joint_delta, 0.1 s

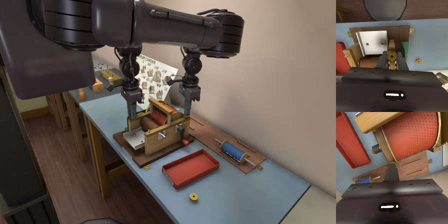R joints 82 18 -101 77 -76 -4 167, 514 -71 1014, 0 0 -100, 32 95 0, 0. L joints 111 5 -139 121 -40 -3 -172, 317 63 1001, 0 1 -100, 13 99 1, 28. Torso joints 914. Base. Camera -41 -611 1444, 55 67 -49, 78 -62 4

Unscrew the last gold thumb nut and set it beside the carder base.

R491495496487509497490501 L499502500497502503498489 B500500500
